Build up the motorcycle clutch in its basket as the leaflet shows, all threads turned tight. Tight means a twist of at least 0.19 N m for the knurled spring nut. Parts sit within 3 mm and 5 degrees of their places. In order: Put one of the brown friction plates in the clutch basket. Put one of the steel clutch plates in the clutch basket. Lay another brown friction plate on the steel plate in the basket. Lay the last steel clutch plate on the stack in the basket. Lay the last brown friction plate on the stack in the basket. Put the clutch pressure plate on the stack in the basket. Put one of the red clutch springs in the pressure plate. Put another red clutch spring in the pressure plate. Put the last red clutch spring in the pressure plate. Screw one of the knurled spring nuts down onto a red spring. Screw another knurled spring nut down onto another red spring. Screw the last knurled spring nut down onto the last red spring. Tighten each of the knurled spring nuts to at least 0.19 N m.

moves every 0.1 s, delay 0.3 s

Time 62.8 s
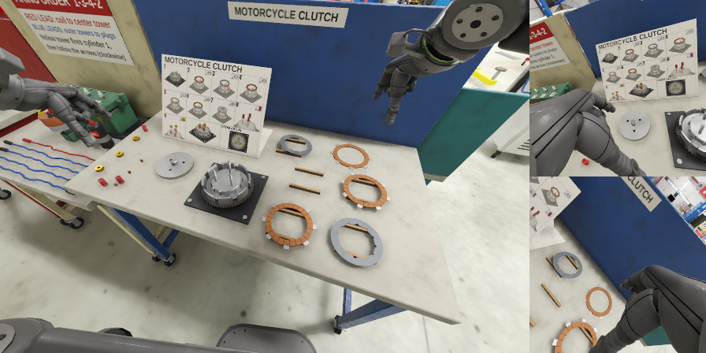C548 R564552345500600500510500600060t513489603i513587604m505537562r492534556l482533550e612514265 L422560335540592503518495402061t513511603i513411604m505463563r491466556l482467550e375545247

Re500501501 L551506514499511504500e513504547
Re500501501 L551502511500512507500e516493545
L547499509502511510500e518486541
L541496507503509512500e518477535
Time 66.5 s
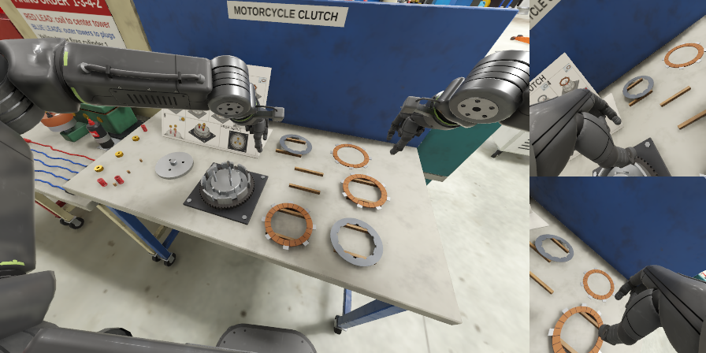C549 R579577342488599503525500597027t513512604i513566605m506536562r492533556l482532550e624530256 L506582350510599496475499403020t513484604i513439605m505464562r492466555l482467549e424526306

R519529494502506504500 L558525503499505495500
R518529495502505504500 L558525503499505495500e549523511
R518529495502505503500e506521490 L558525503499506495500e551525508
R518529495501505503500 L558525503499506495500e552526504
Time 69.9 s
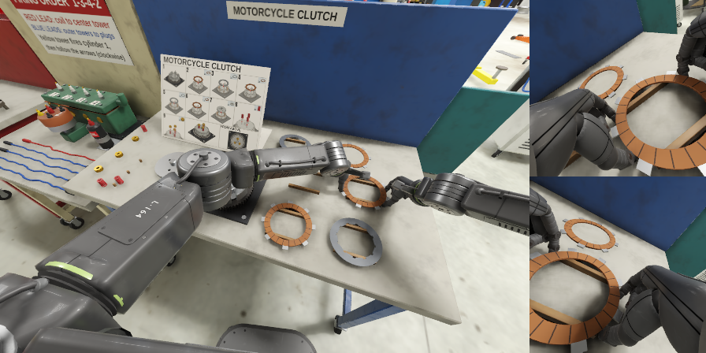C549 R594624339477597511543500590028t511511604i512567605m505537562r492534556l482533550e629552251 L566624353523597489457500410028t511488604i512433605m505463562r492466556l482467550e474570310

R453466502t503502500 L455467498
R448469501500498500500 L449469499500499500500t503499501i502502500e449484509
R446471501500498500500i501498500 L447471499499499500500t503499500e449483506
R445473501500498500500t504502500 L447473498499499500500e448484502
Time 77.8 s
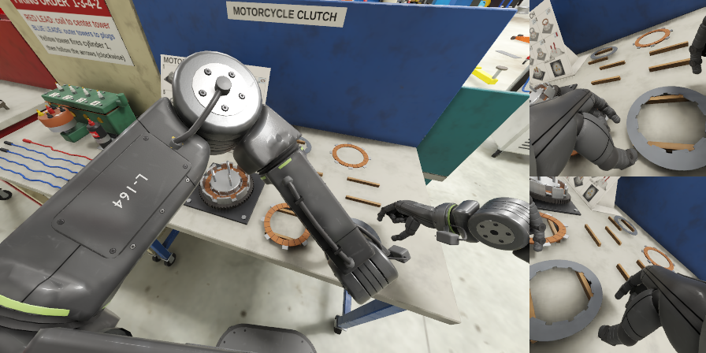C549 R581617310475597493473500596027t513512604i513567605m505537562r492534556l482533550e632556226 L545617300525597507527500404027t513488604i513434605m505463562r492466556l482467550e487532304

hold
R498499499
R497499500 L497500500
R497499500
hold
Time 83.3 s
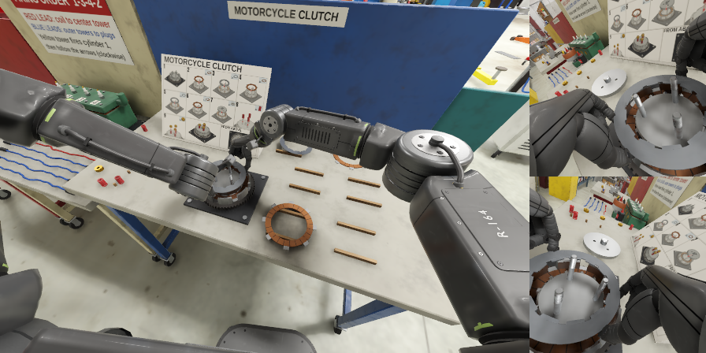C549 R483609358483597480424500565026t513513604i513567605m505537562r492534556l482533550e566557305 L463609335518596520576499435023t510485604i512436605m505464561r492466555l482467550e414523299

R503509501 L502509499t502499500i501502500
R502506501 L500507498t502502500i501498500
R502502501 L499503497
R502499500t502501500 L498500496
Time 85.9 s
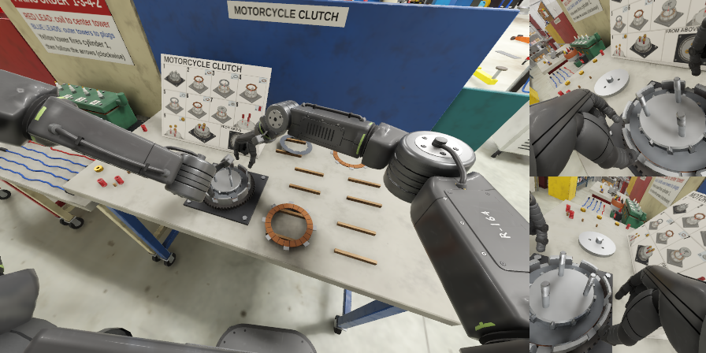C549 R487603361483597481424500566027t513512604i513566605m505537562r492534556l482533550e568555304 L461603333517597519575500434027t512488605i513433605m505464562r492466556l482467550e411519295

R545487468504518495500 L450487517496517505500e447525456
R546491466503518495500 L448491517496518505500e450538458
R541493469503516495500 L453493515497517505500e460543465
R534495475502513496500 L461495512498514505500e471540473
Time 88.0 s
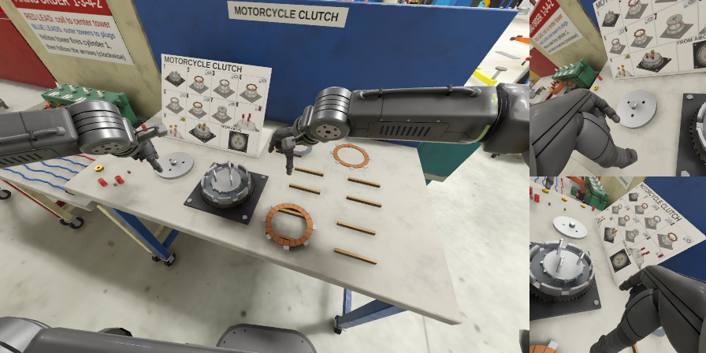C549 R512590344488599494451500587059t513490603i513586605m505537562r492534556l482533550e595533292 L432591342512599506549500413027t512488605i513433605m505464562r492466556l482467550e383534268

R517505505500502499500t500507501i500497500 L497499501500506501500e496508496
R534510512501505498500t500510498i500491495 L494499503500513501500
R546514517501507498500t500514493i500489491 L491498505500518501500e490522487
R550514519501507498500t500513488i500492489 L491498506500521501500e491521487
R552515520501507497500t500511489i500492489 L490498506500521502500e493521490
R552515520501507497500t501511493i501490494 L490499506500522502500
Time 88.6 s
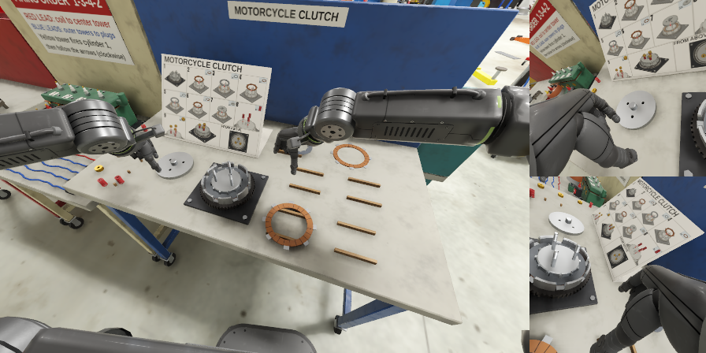C549 R520593347489599495454500589047t513498603i512578605m505537562r492534556l482533550e600535290 L431591343512599505540500408027t512488605i513433605m505464562r492466556l482467550e381539266

R551516520501507497500t501511496i501490496 L489499506500522502500
R551516520501507497500i501492499 L489499506500522501500
R551515520501507497500t500504499 L490498506500522501500
R551515519501508497500 L490498506501521502500e499506500
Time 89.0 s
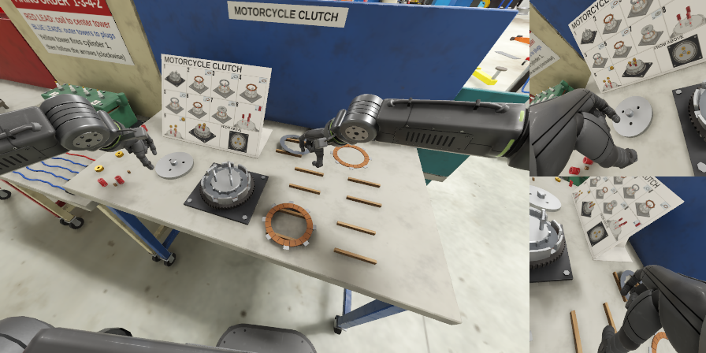C549 R538599355492600496462500593026t513513592i513566592m505537562r492534556l482533550e607539285 L427591346510599501513500401027t512488605i513433605m505464562r492466556l482467550e378545262

R551515519501508497500t500499500 L490498506501521502500
R551515520501507497500t500501500 L489499505501522502500
R551515520502507497500t500499500i500499500e503509498 L489499505501522502500
R550516520501507497500t500501500i500497499m500500499r500500499l500500499 L489498506501522502500
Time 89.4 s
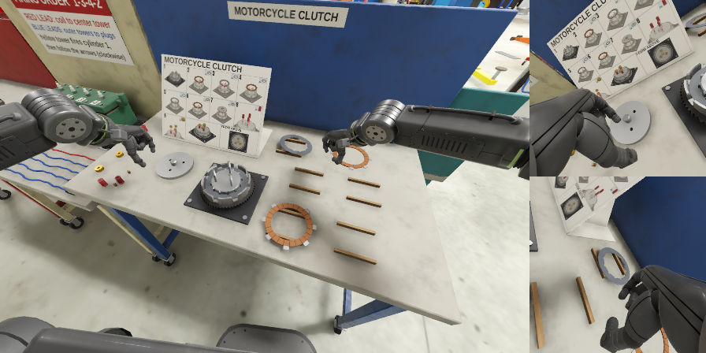C549 R556605363495600498471501596017t514518590i514560592m505537562r492534556l482533550e610543283 L423590348509600498486500401027t512488605i513433605m505464562r492466556l482467550e378548261

R548519519501507497500i500500499m501500500 L490498506501522502500
R543525516501506497500i500501500m500500501 L490498506501522501500
R531531511501505498500m500500501 L490498506501522501500
R518533506r500500501l500500501 L490499505501522501500
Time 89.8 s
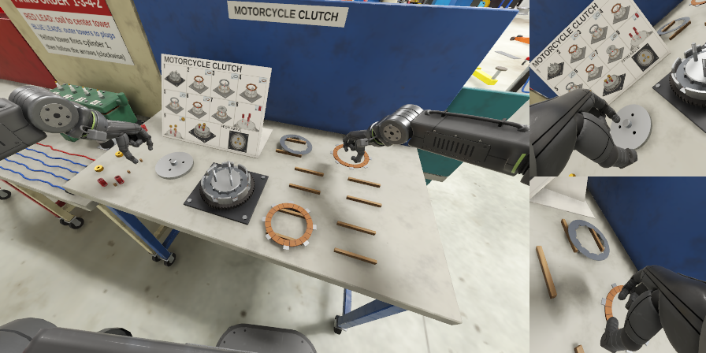C549 R575610371498600499479501598016t514519590i514558591m505537562r492534555l482533550e611547282 L419590351506600497460500409027t512488605i513433605m505464562r492466556l482467550e378547262

R508524502 L490499505501522502500
L489499505501521502500
L489498505501522502500
R500499499 L489498506502522501500
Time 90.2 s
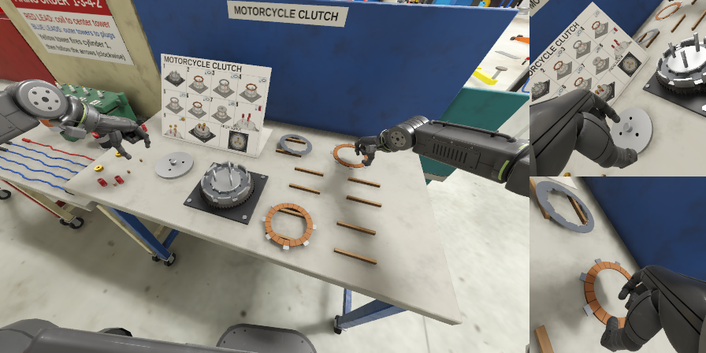C549 R585621375500600499485501599016t514519590i514559591m505536563r492534555l482533550e610554284 L415590353504600497436500423027t512488605i513433605m505464562r492466556l482467550e380546266

L490498506502522501500
L490499506502522501500e512495521
L490499505502522501500e514493525
L490499505502521501500
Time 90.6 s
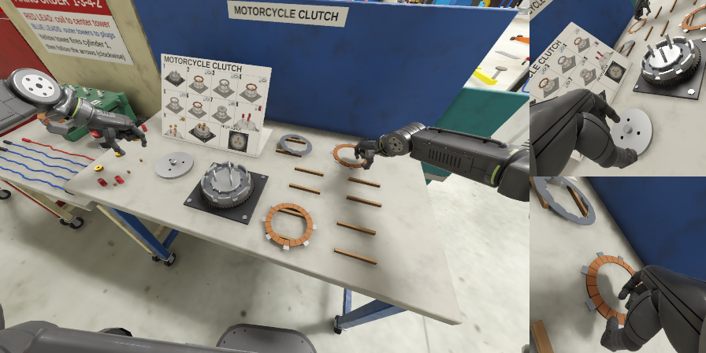C549 R586623375500600500485500599016t514519590i514559591m505536563r492534556l482533550e610554284 L411589356501600498417500444027t512488605i513433605m505464562r492466556l482467550e383544273

L492498504501519501500
L493498504501516501500
L496498502501510500500
hold
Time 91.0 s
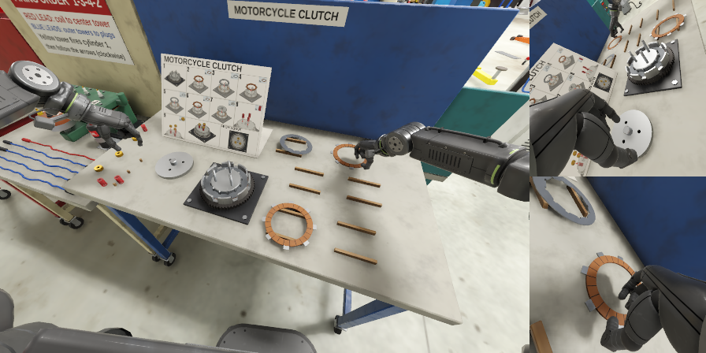C549 R586623375500600500485500599016t514519590i514559591m505536563r492534556l482533550e610554284 L407589358500600500405500468027t512488605i513433605m505464562r492466556l482467550e387542280

hold
hold
R499506498e496499504
R499513498500501500500e495503504
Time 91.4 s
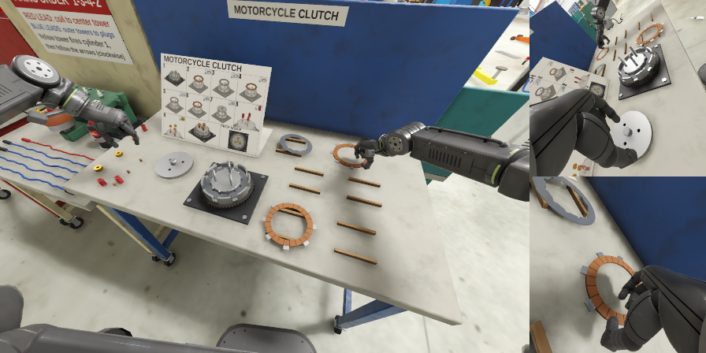C549 R586623375500600500485500599016t514519590i514559591m505536563r492534556l482533550e610554284 L405589359500600501402501480027t512488605i513433605m505464562r492466556l482467550e389542283

R499516498
R500514498
R500508498
hold
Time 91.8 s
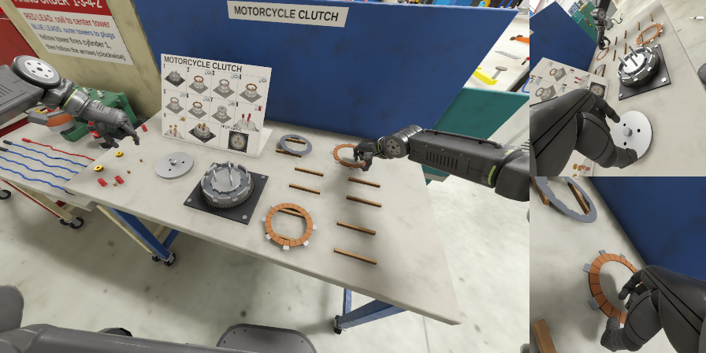C549 R586627375500600500486500599016t514519590i514559591m505536563r492534556l482533550e609555285 L405589359500600501402500479027t512488605i513433605m505464562r492466556l482467550e389543283

hold
Ri500500501
R500502498500500500500
hold
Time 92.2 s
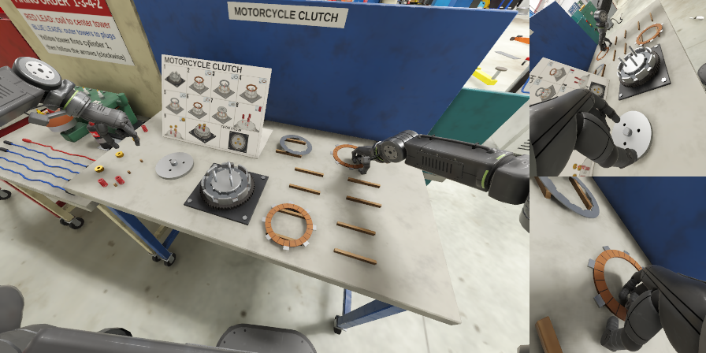C549 R585629375500600500486500599016t514519590i514559591m505536563r492534556l482533550e609556285 L405590359500600501402500479027t512488605i513433605m505464562r492466556l482467550e389543284

Rt501500501i500500502
Rt501502500i500498501
Rt501505500i500496501
hold
R501502498i500496501
Ri500496501
Rt500501500i500496501
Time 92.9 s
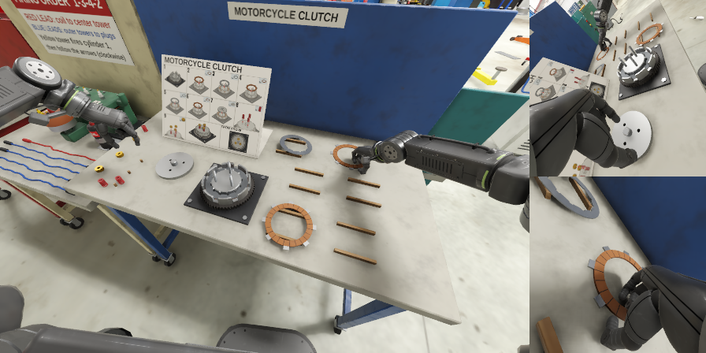C549 R585629375500600500486500599012t514522590i514557591m505536563r492534556l482533550e609556285 L405590359500600501402500479027t512488605i513433605m505464562r492466556l482467550e389543284

Rt500502501i500496501
Rt500503501i500496501
Rt500503500i500496501
Rt500503500i500500501
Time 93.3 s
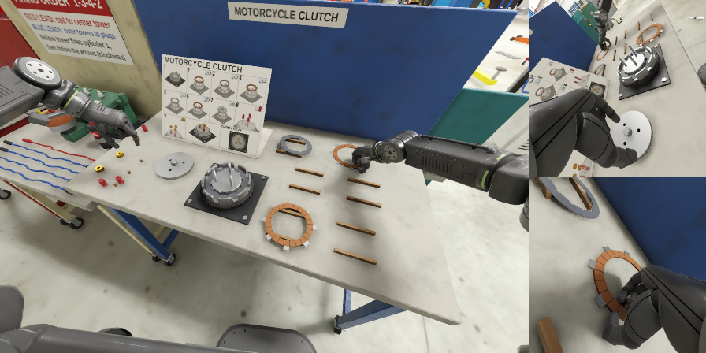C549 R585629375500600500486500599007t515525590i515553591m505536563r492534556l482533550e609556285 L405590359500600501402500479027t512488605i513433605m505464562r492466556l482467550e389543284

Rt500502499i500497499m500500499r500500499l501500499
Rt501503498i501497498m500500498r500500498l501500498
Ri501495498
Rm500500498r500500498l500500498
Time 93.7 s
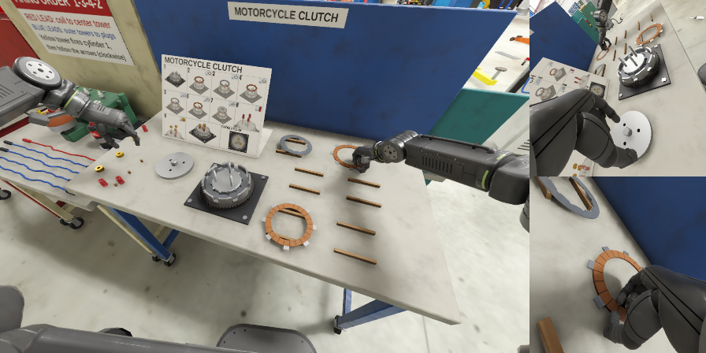C549 R585629375500600500486500599005t514526591i515551591m505536563r492534556l482533550e609556285 L405590359500600501402501479027t512488605i513433605m505464562r492466556l482467550e390543284

Rt500504499m500500498
Rt500505499r500501498
Rt501506498i501495498m500500498l500500499
hold
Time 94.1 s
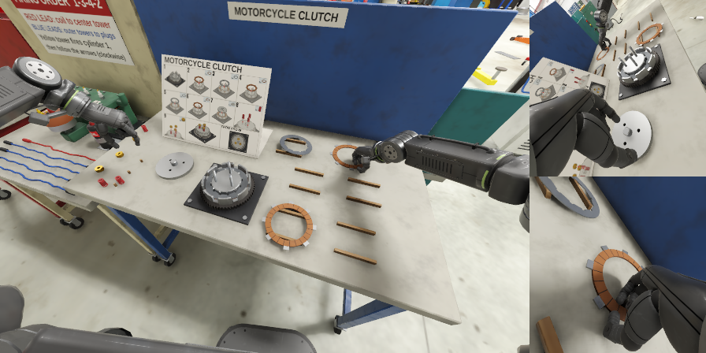C549 R585629375500600500486500599005t515526590i515550591m505537560r492534554l482533548e609556285 L405590359500600501402500479027t512488605i513433605m505464562r492466556l482467550e389543284

R501500499t501507497i501493497r500500499l500501499
R501492498501500500500
R500481498503500501500t501509497i501492497m500500499r500500499l500501499
R494469496504498501500t501510496i501491496
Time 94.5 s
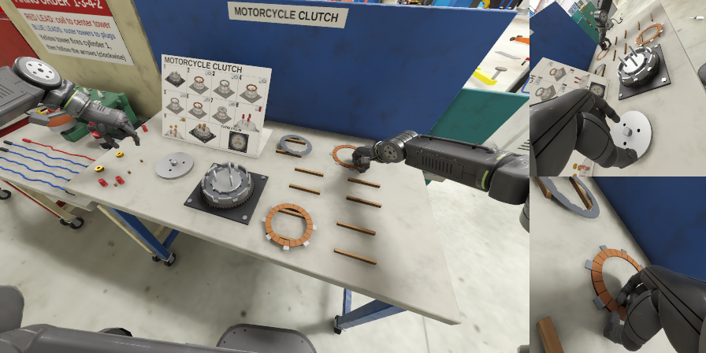C549 R585629375500600500486500599005t515526590i516550591m505537558r492535552l482533547e609556285 L405589359500600501402500479027t512488605i513433605m505464562r492466556l482467550e389543284

R486463494504494501500t502511495i502490495m500500498r500501499
R472462490503489500500t502511495i503488493r500501499l500500499e504483496
R459465488502484500500t502512495i503487492r500501498e500483499
R450468486501481500500i501486492m500501499l500500499e497486502
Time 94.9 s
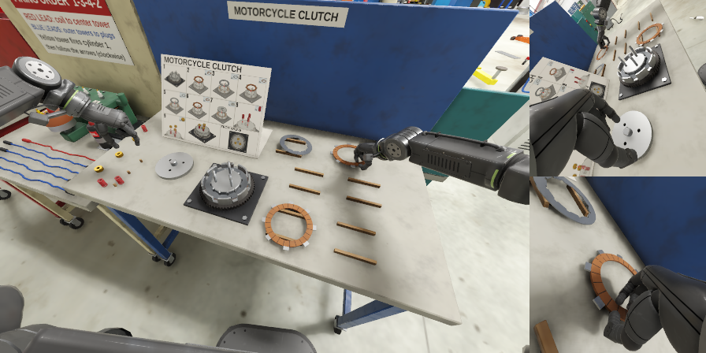C549 R584622374499600503484497599004t514527590i515550592m505537557r492534551l482534546e611552282 L405589359500600500402500479027t512488605i513433605m505464562r492466556l482467550e389543283

R448470484500479501500t502510496i497486490m500501498l500500498e495488504
R447471484499479501500t502509497i503485489r500500498
R446471484499479500500t501507499i503486490m500500498l500501498
R447474484500478500500t501505500i502487490
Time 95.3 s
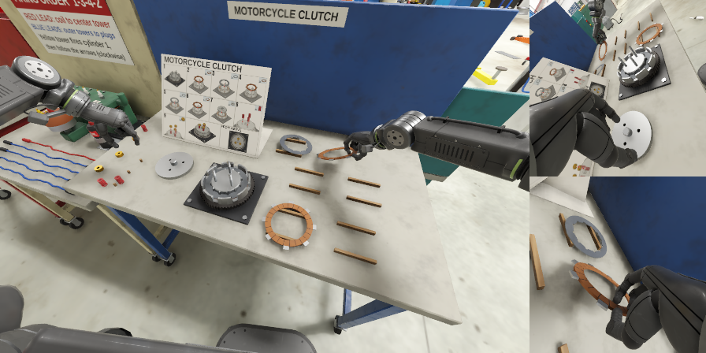C549 R569609370499600506465494594000t515531588i515550594m505537556r492536549l482534545e612546282 L405589359500600500402500479027t512488605i513433605m505464562r492466556l482467550e389543283

R449479485500478501500t501503501i503488491r499501499
R452485486500478501500
R454490487500478501500t501502501i500489491e483502515
R456493487500478500500t501502501m500501499e481503516
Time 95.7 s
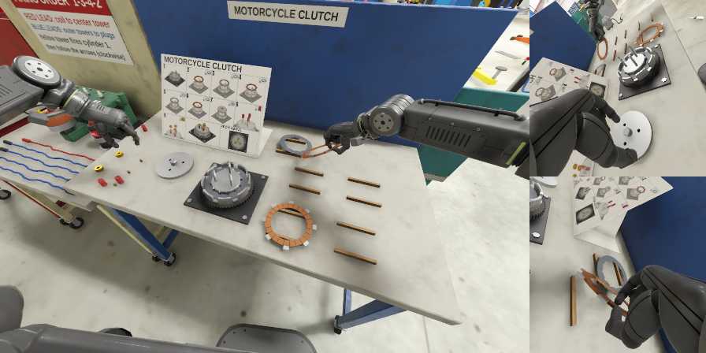C549 R550599365498600505442495581000t515531588i516550594m505537554r492536548l481535543e608543285 L405589359500600500402500479027t512488605i513433605m505464562r492466556l482467550e389543283

R458495487500478500500i498490492e480505516
R458496487500479501500e479507516
R459497487500479501500e477509517
R459497487500478501500e475510517
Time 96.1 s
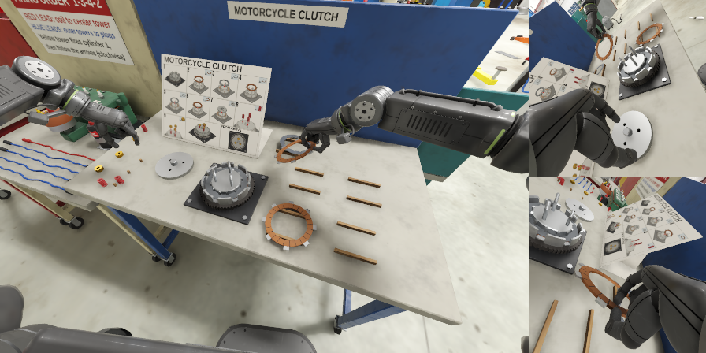C549 R533596360497600504421495562002t515529590i515549593m505538553r491536547l481535543e601544290 L405589359500600500402500479027t512488605i513433605m505464562r492466556l482467550e389543283

R459497488500478500500e472510517
R459497488500479500500e469508517
R458497487500479500500e467507516
R458497487500479501500e464507516
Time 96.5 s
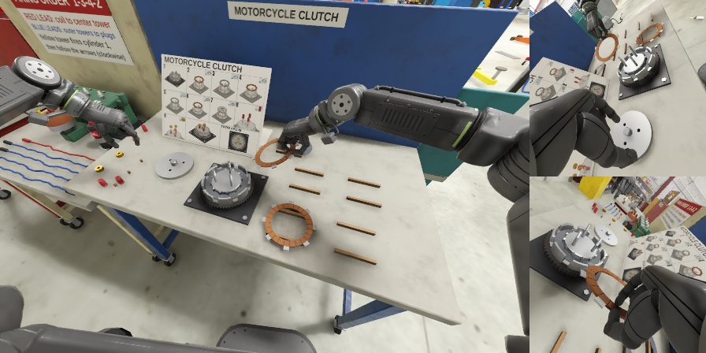C549 R518595356496600502408495538003t515528590i515549593m505538552r491536547l481535543e593547296 L405590359500600501402500479027t512488605i513433605m505464562r492466556l482467550e389543283

R457497487500480501500
R457500487500482501500t500507497i502492496
R459504487500484500500t499500500i499506504m500498510r501497508l501498507
R471515491500489500500t499500501
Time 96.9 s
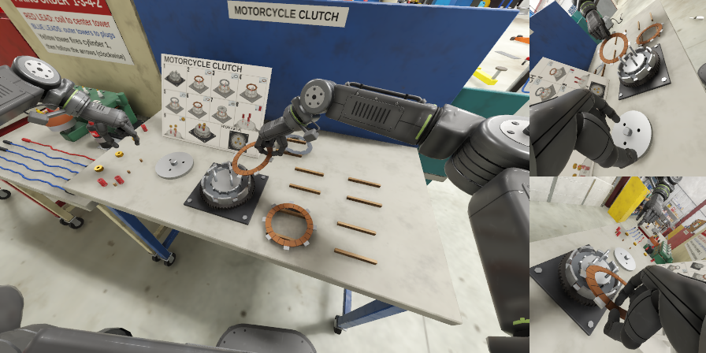C549 R502593352495600501401495512000t516530590i516544589m505538552r491536547l481535543e581549302 L405589359500600501402500479027t512488605i513433605m505464562r492466556l482467550e389543283

R485525494500494500500
R496528497r500500502
R501524498r500500501e497511500
R502514499
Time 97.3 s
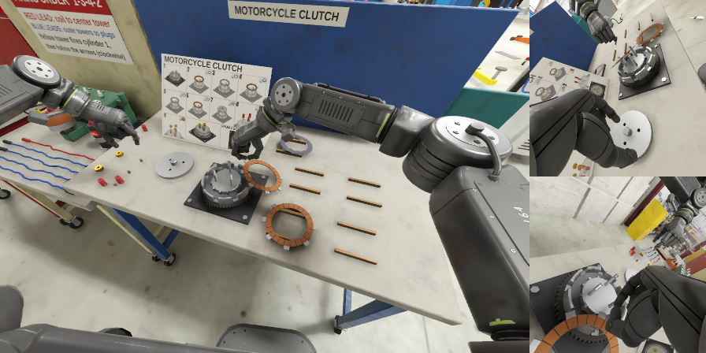C549 R489597348495600499400495494000t515531590i516547591m505536561r492533554l482533549e570553304 L405589359500600501402501479027t512488605i513433605m505464562r492466556l482467550e390543283

R501506499
hold
hold
hold
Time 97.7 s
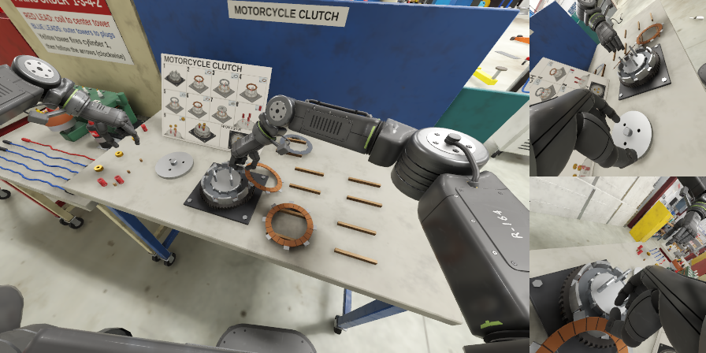C549 R488605348495600499400495493000t515531591i516548591m505536562r492533555l482533550e570556304 L405589359500600501402500479027t512488605i513433605m505464562r492466556l482467550e389542283

R504485498501501500500
R508472497501503500500
R518468495500508499500
R527474493500512497500
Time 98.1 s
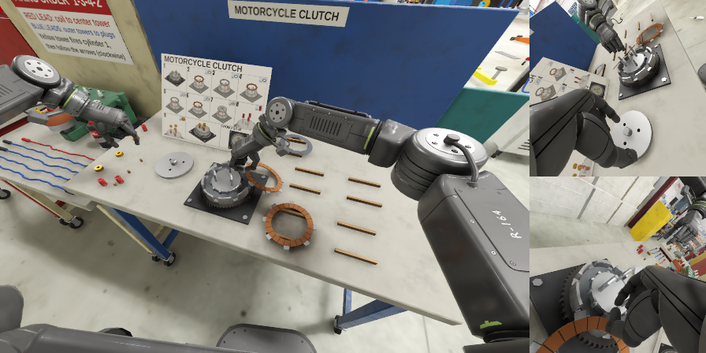C549 R488604348495600500400495493000t515531591i516548591m505536562r492533555l482533550e570555304 L405589359500600500402500479027t512488605i513433605m505464562r492466556l482467550e390542283

R532482492500514497500
R529487492500513497500e527482490
R519492494499509498500e516486493
R509496497
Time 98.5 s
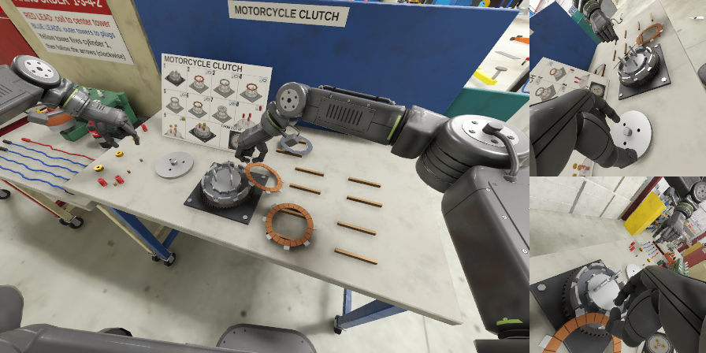C549 R496594346498600501400498506000t515531591i516548591m505536562r492533555l482533550e580548302 L405589359500600500402501479027t512488605i513433605m505464562r492466556l482467550e390542283

hold
hold
hold
Ri500500501
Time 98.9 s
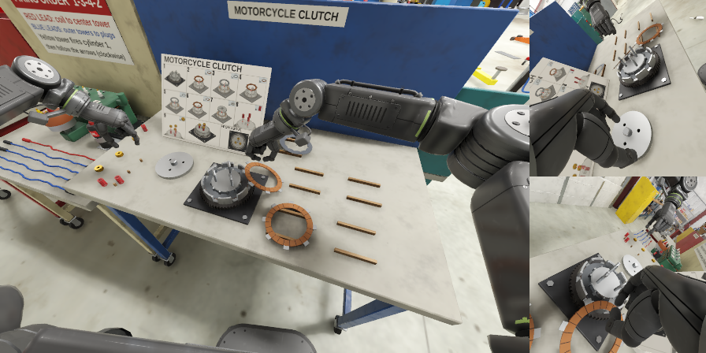C549 R501592345500600500401500514000t515531591i516548591m505536562r492533555l482533550e584544300 L405589359500600500402501479027t512488605i513433605m505464562r492466556l482467550e390543283

Rt500497503i499504504m500500503
Rt500486511i499517513m499505519
Rt500473514i502532513m499524537
Rt500467510i504533508m499544538
Rt499472503i505524501m499545524
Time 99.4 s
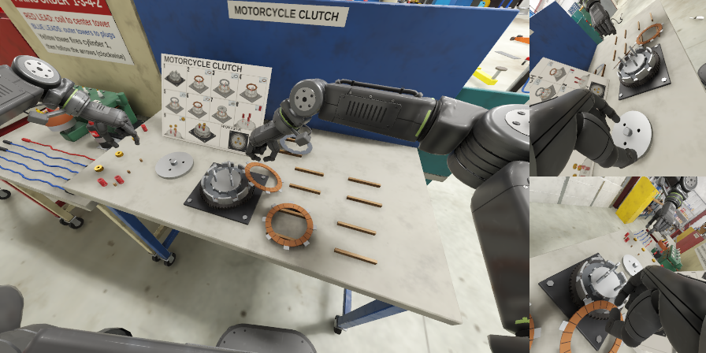C549 R501592345500600500401500514004t515527595i515553597m506536568r492533555l482533550e584544300 L405589359500600501402500479027t512488605i513433605m505464562r492466556l482467550e390543283

Rt498483498m502532507
Rt498492498i502504499m501516500
hold
Rt499502501i500499500m501499500
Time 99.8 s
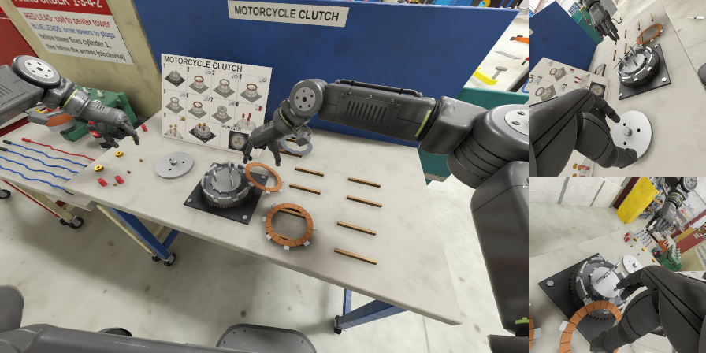C549 R501592345500600500401500514079t514493604i519587605m504582606r492533555l482533550e584544300 L405589359500600500402500479027t512488605i513433605m505464562r492466556l482467550e390543283

R503501499498504501500t500511501i500493501m500492500
R507504499496509502500t500516501i500487501m500488500
R510506499493514503500i500488500m500488500
R511508499492516504500t500510500i500490500m500488500
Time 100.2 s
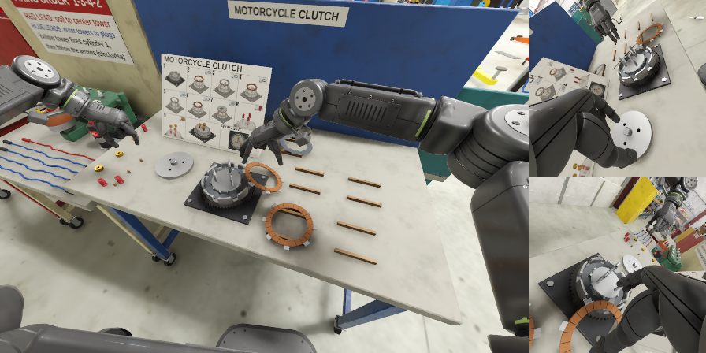C549 R501592345499600500401500515079t512493604i520585605m505586605r492533555l482533550e585545300 L405589359500600501402500479027t512488605i513433605m505464562r492466556l482467550e390543283

R511508499492517505500t500511500i500490500m500488500
R511508499492516505500t500507500i500489500m500488500
R511508499493516505500t500505500i500491500m500495500
R512508499493517505500t500504500m500495500
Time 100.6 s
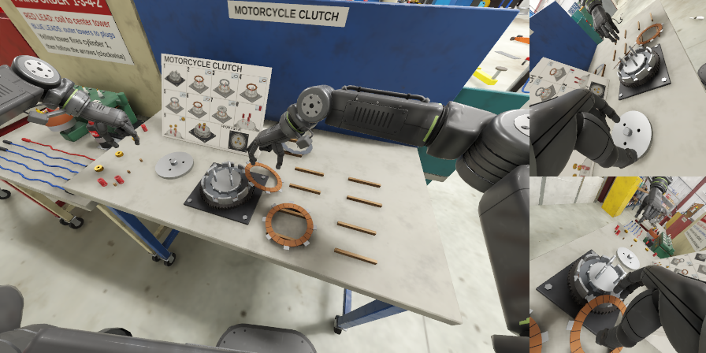C549 R504595345494599491406497534049t513509605i520571606m505570605r492533555l482533550e589546298 L405589359500600501402500479027t512488605i513433605m505464562r492466556l482467550e389543283

R512509499493517506500e513501493
R512508499493517507500t500501500i500498500m500498500
R512508498494516507500t500506499i500496499m500496499r500501499l500500499
R512508498495516507500t500501500i500500499m500499500r500501500l500499500
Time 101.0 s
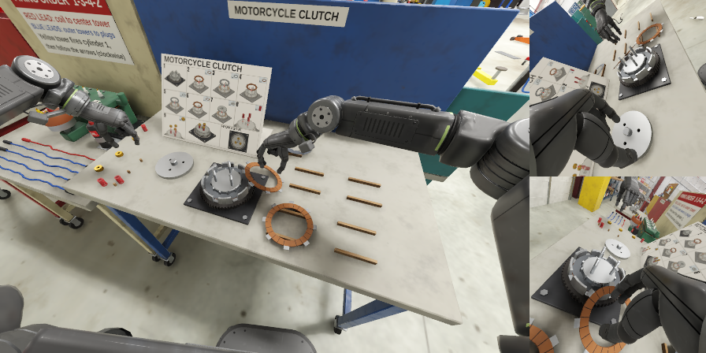C549 R508598345485597484415495553034t513515605i520562606m505563605r492533555l482533550e594547296 L405589359500600500402501479027t512488605i513433605m505464562r492466556l482467550e390543283

R512509498495516507500i500501500
R512509498495517508500m500502500l500500501
R512509498495517508500m500501500
R511509498496516508500e509497493
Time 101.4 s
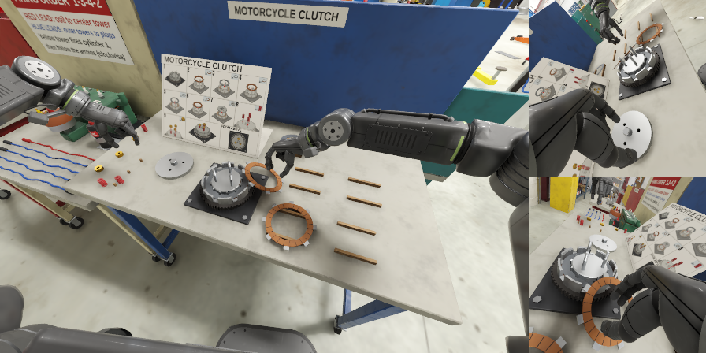C549 R512602345472594481429493570030t512518605i520561605m505561605r492534555l482532550e599547293 L405589359500600500402501479027t512488605i513433605m505464562r492466556l482467550e389543283

R507514497497514507500
R500521496498510506500
R494524494499506504500
R491523494
